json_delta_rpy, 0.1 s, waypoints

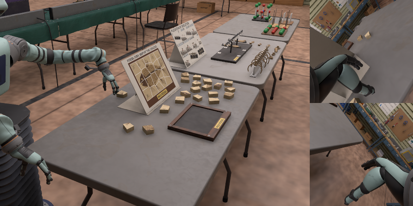R 451 -299 106, 0 0 -100, 100 -9 0, 81, tips 13 -10 103, 18 89 104, 3 90 105. L 443 469 77, 1 -1 -100, -88 48 -1, 62, tips 13 -2 104, 17 -77 105, 3 -77 105. Base. Camera 968 -1031 771, -16 88 -44, 98 19 2

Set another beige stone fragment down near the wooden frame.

{"right": {"position": {"x": 0.0, "y": 0.0, "z": -0.1}, "rotation": {"roll": 0.2, "pitch": -0.1, "yaw": 0.5}, "thumb": {"thumb_x": -0.1, "thumb_y": 0.1, "thumb_z": 0.0}, "index": {"index_x": 0.0, "index_y": -0.1, "index_z": 0.0}}, "left": {"position": {"x": 23.8, "y": 73.2, "z": -8.8}, "rotation": {"roll": 0.3, "pitch": 0.2, "yaw": -0.3}, "thumb": {"thumb_x": 0.1, "thumb_y": -0.4, "thumb_z": 0.0}, "index": {"index_x": 0.0, "index_y": -0.2, "index_z": 0.0}, "middle": {"middle_x": -0.5, "middle_y": 0.2, "middle_z": 0.0}}, "base": {"forward": 0.2, "left": -0.2, "turn_left": 0.1}}
